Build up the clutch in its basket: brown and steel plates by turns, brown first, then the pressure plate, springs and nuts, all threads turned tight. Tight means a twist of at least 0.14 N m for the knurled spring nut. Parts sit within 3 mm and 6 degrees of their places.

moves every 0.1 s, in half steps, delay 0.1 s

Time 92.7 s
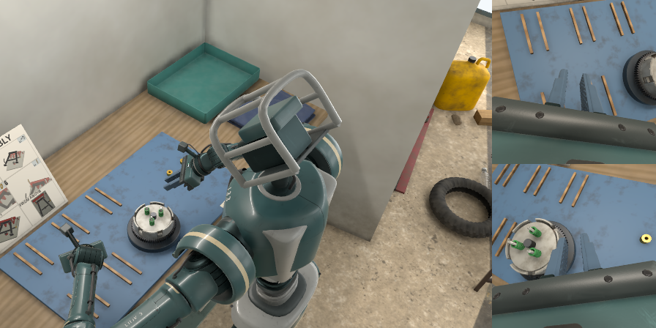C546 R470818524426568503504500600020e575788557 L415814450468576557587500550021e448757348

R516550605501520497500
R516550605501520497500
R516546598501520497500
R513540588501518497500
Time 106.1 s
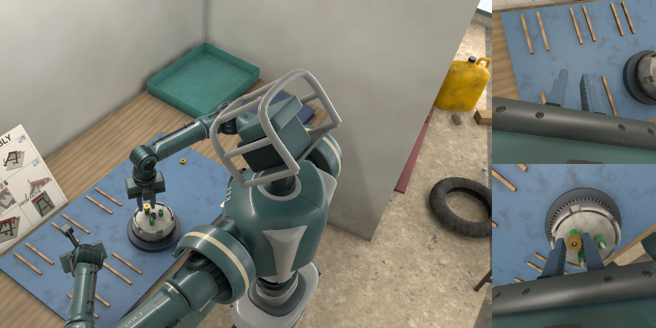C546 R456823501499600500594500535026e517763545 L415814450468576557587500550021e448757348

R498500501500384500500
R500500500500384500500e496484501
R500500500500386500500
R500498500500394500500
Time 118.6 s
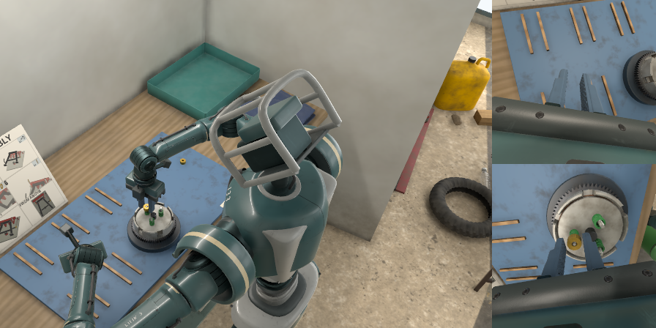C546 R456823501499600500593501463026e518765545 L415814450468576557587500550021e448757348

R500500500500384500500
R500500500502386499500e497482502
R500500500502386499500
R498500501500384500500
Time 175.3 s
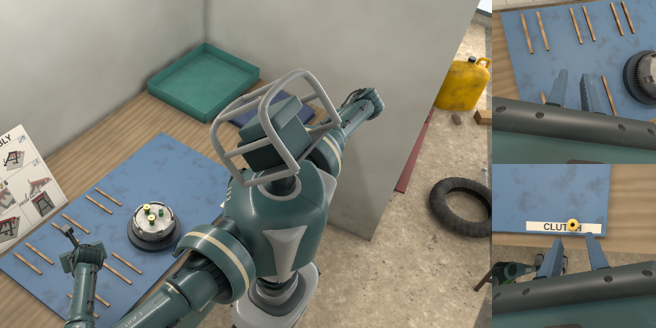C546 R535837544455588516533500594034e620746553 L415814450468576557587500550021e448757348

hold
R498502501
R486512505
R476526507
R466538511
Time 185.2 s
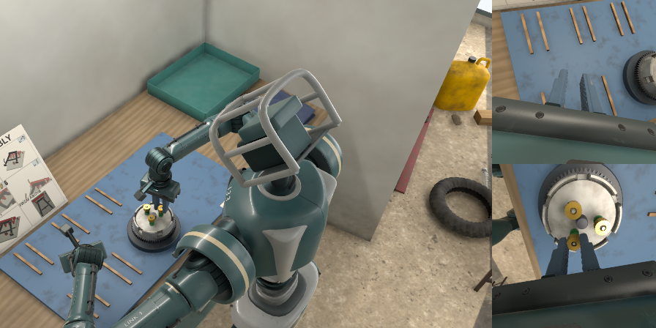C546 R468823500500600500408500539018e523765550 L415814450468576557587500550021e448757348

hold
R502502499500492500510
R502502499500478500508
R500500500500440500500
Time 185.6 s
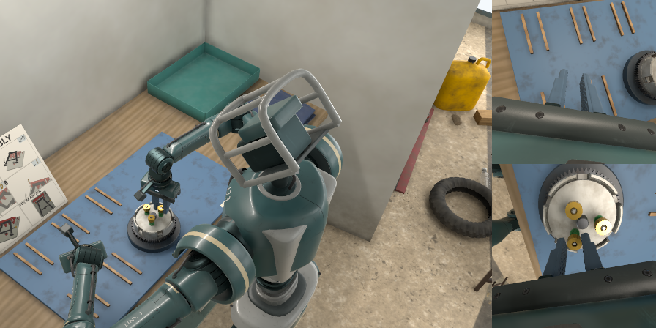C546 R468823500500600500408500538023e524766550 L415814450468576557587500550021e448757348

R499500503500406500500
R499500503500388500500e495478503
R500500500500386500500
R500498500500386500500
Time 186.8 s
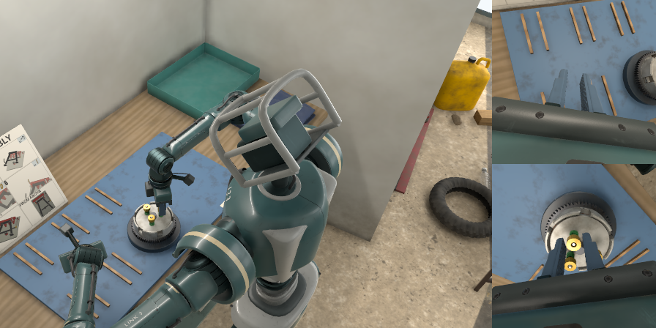C546 R468823500499600500538501408026e522757552 L415814450468576557587500550021e448757348

R500500500500384500500
R500500500500386500500e498486501
R500500500500384500500
R500500500502384499500
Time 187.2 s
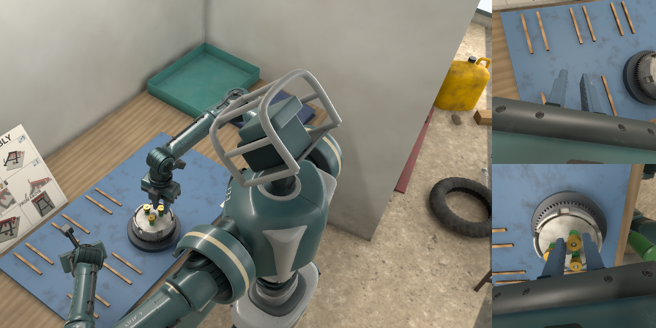C546 R468823500499600500590501457026e521755552 L415814450468576557587500550021e448757348

R500500500502384499500e496490498
R500500500500386500500
R499500498500384500500e497486499
R500500500500384500500
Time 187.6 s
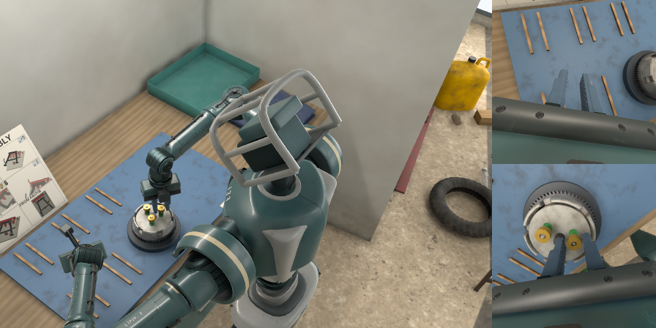C546 R468823500499600500588501547026e521753551 L415814450468576557587500550021e448757348

R500498500500384500500
R500500500500386500500
R500500500500386500500e496486498
R500500500502384499500
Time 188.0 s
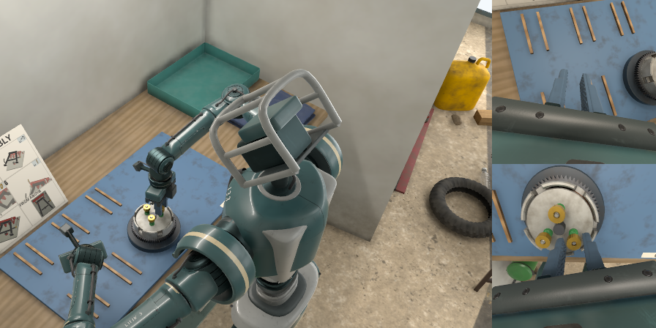C546 R468823500499600500524500597026e521751551 L415814450468576557587500550021e448757348

R500500500502392499500
R500500500500430500500
hold
hold
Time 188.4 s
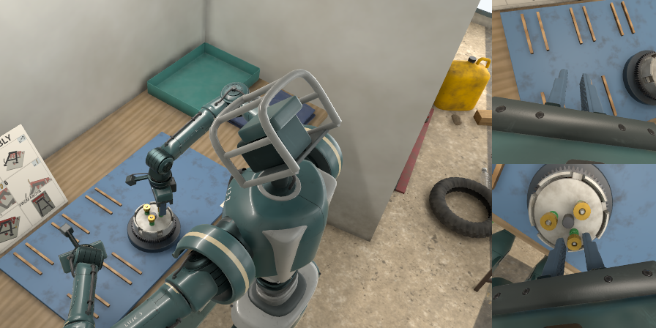C546 R468823500500600500463500593026e520749551 L415814450468576557587500550021e448757348

hold
R500500500500508500483
R500500500500522500500
R500500500500558500500
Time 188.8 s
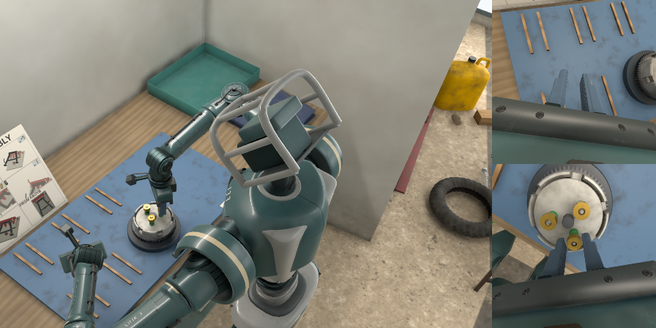C546 R468823500499600500466500594021e520749551 L415814450468576557587500550021e448757348

R500500500500594500500
R500500500500612500500e500504500
R500500500498614501500
R500500500498614501500
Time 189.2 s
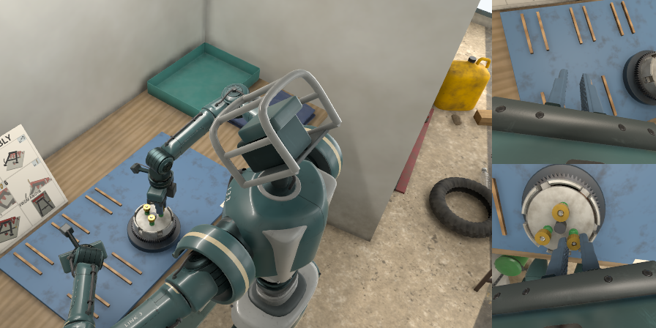C546 R468823500500600500531500595018e520751551 L415814450468576557587500550021e448757348

R500500500500616500500
R500500500500616500500e499502498
R500500500500614500500
R500500500500616500500
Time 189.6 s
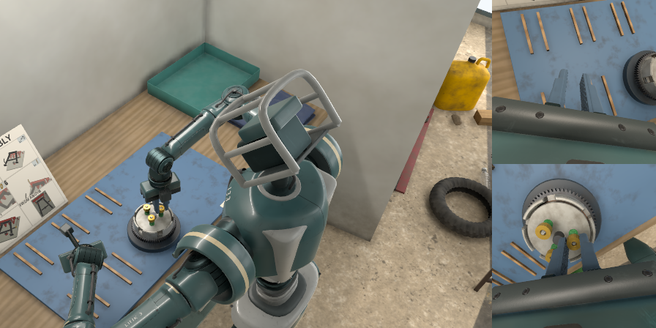C546 R468823500500600500592500540018e521752551 L415814450468576557587500550021e448757348

R500500500498616501500
R500500500499614503500
R500500500501614502500e504508502
R500500500500616500500
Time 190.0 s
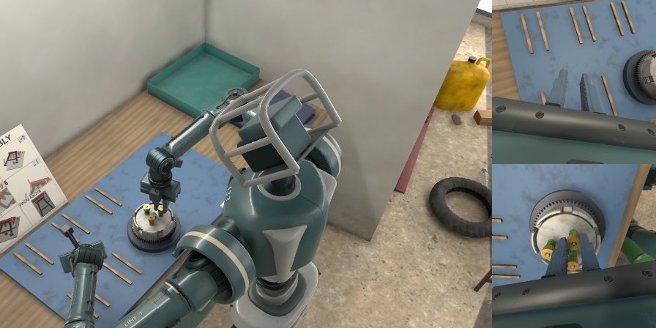C546 R468823500499600500591501459018e521755551 L415814450468576557587500550021e448757348

R500500500500616500500
R501500502500616500500e503510501
R501500502500614500500
R502500499500614500500
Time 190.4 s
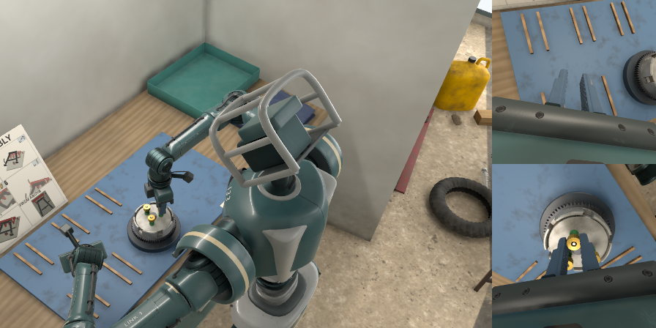C546 R468823500500600501531501405018e522757551 L415814450468576557587500550021e448757348

R502500499500616500500e503510501
R502502499500616500500
R502502499500616500500
R502502499499616503500
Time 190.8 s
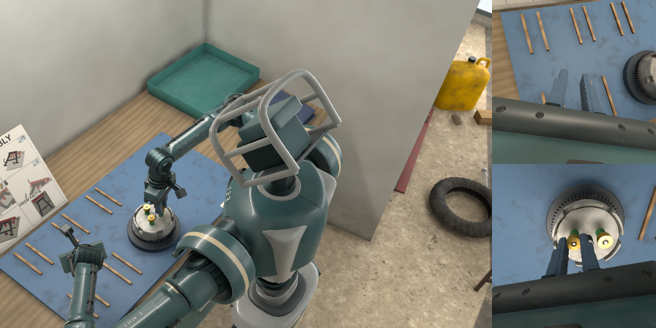C546 R468823500500600501450501413018e522759551 L415814450468576557587500550021e448757348

R502502499499614503500e504514499
R502502499500614500500
R502502499500616500500
R502502499498616501500e504514499
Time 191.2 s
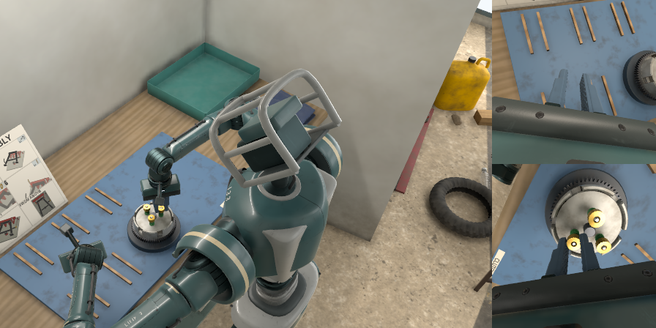C546 R468823500500600501402500479018e523762551 L415814450468576557587500550021e448757348

R502502499498606501500
R502502499498570501500
hold
R502502499500504500500
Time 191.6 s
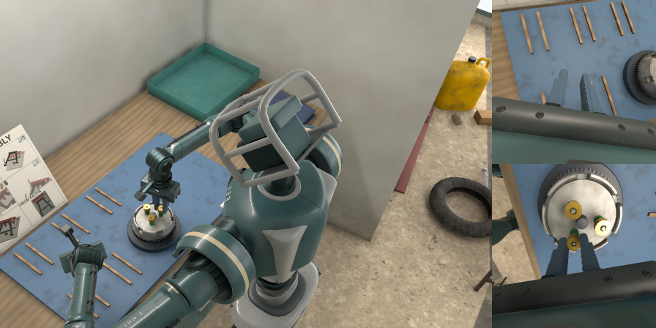C546 R468823500499600500408499539018e524765551 L415814450468576557587500550021e448757348

hold
R502502499500498500510
R502502499500492500508
R502502499500478500500
R498500501500442500500
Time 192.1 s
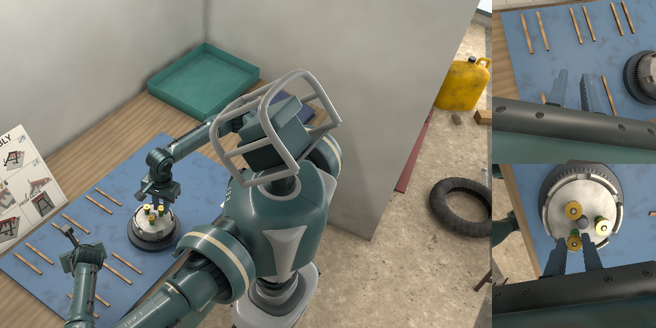C546 R468824500500600500407499538027e524765551 L415814450468576557587500550021e448757348

R498498501500406500500
R500498500500390500500e494480502
R500498500500386500500
R500500500500384500500
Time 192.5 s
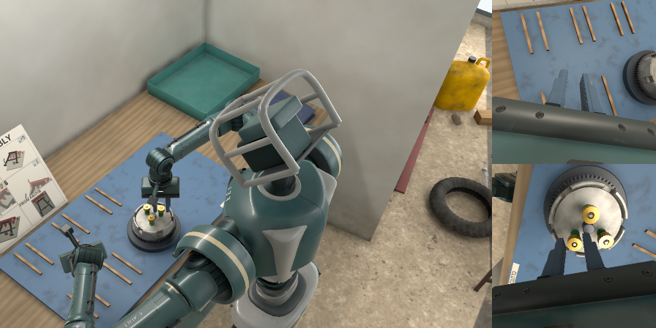C546 R468824500499600500402499481026e523763551 L415814450468576557587500550021e448757348

R498500501500384500500e496482501
R500500500502384499500
R500500500502386499500
R500500500500386500500
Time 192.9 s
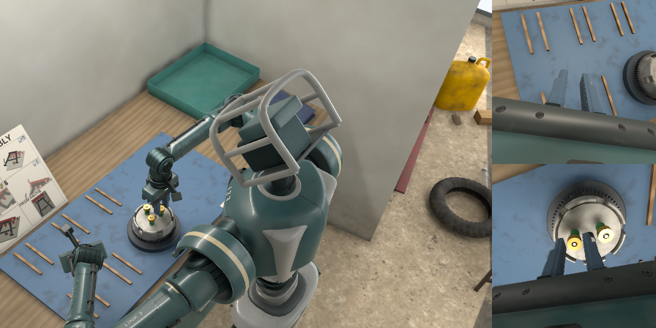C546 R468823500499600500449500414026e522760551 L415814450468576557587500550021e448757348

R500500500500384500500e496482501
R500500500500384500500
R500500500500384500500
R500500500500386500500
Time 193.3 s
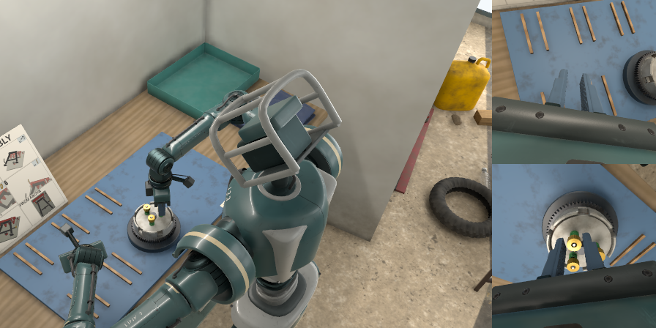C546 R468824500499600501529501404026e522757551 L415814450468576557587500550021e448757348

R500500500502386499500e497488499
R500500500502386499500
R498498501500384500500e498486501
R500500500500384500500
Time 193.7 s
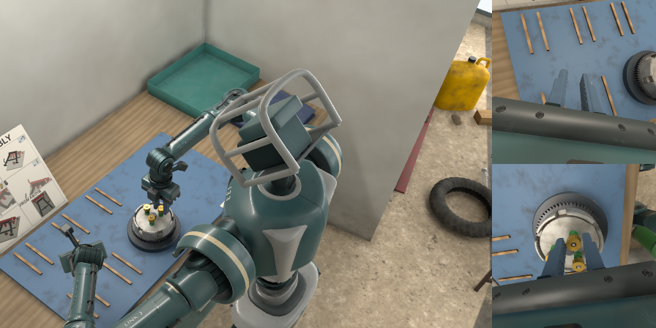C546 R468824500499600501585501448026e521755551 L415814450468576557587500550021e448757348

R500500500500384500500
R499500498500386500500e497486499
R500500500500384500500
R500500500502384499500
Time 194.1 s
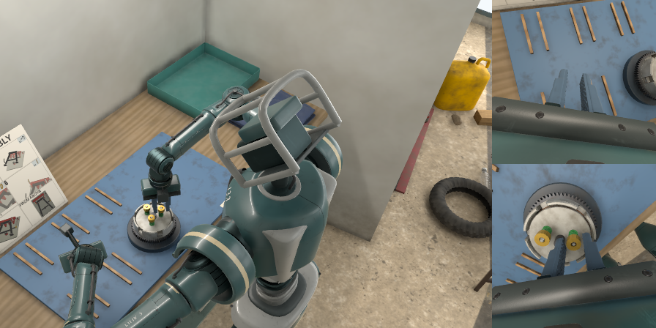C546 R468824500499600500593501538026e521752552 L415814450468576557587500550021e448757348

R500500500500384500500
R500498500500384500500e496486498
R500500500500386500500
R500500500500386500500
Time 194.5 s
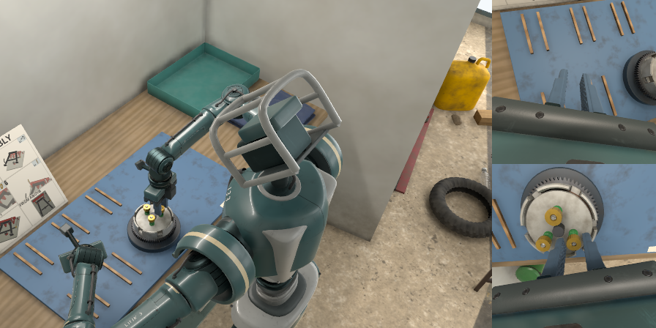C546 R468824500500600500533500594026e520750551 L415814450468576557587500550021e448757348

R500500500500394500500
R500500500500432500500
R500500500500472500500
hold
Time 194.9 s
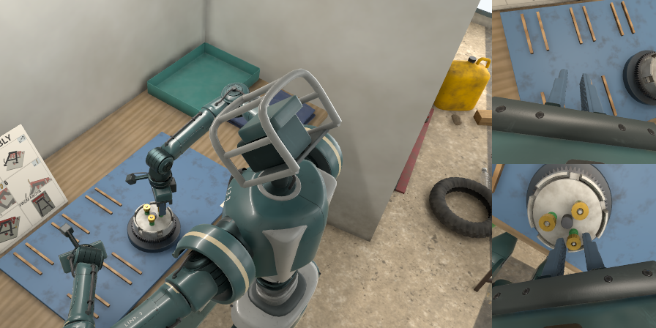C546 R468823500500600500465500594026e520750551 L415814450468576557587500550021e448757348

hold
R500500500500510500483
R500500500500524500500
R500500500500558500500e500498500
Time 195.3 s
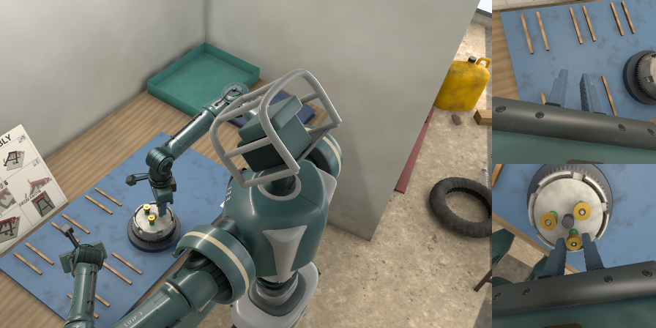C546 R468824500500600500463500593025e520750551 L415814450468576557587500550021e448757348

R500500500500592500500
R500500500500610500500
R500500500500614500500e500504500
R500500500500614500500
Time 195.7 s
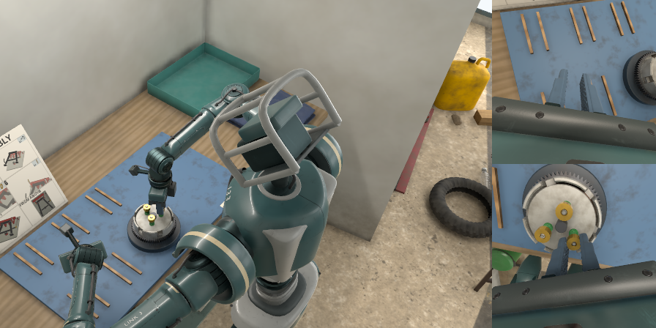C546 R468824500500600500521500598018e520751551 L415814450468576557587500550021e448757348

R500500500501616502500
R500500500501616502500
R500500500500616500500
R500500500498616501500e504508502
